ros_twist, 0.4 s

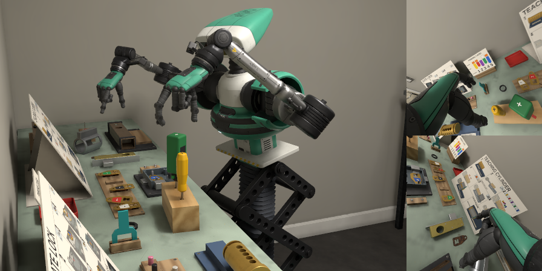R 426 -304 192, 1 0 -100, 91 42 1, 72, tips 15 -12 123, 15 106 124, 6 44 74, -10 40 66, -22 39 60. L 538 363 292, 6 -1 -100, -100 1 -7, 82, tips 15 2 124, 24 -95 125, 6 -95 125, -10 -40 66, -22 -39 60. Base. Camera 1161 1414 577, -53 -80 -26, -83 56 -1

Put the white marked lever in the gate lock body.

right_twist: {linear: {x: 0.000, y: 0.000, z: 0.000}, angular: {x: 0.00, y: 0.00, z: 0.00}}
right_gripper: {position: 0.072}
right_thumb: {thumb_x: 0.000, thumb_y: 0.000, thumb_z: 0.000}
right_index: {index_x: 0.000, index_y: 0.000, index_z: 0.000}
right_middle: {middle_x: 0.000, middle_y: 0.000, middle_z: 0.000}
right_ring: {ring_x: 0.000, ring_y: 0.000, ring_z: 0.000}
right_little: {little_x: 0.000, little_y: 0.000, little_z: 0.000}
left_twist: {linear: {x: 0.000, y: 0.000, z: 0.000}, angular: {x: 0.00, y: 0.00, z: 0.00}}
left_gripper: {position: 0.082}
left_thumb: {thumb_x: 0.000, thumb_y: 0.000, thumb_z: 0.000}
left_index: {index_x: 0.000, index_y: 0.000, index_z: 0.000}
left_middle: {middle_x: 0.000, middle_y: 0.000, middle_z: 0.000}
left_ring: {ring_x: 0.000, ring_y: 0.000, ring_z: 0.000}
left_little: {little_x: 0.000, little_y: 0.000, little_z: 0.000}
cmd_vel: {linear: {x: -0.023, y: 0.074}, angular: {z: 0.449}}
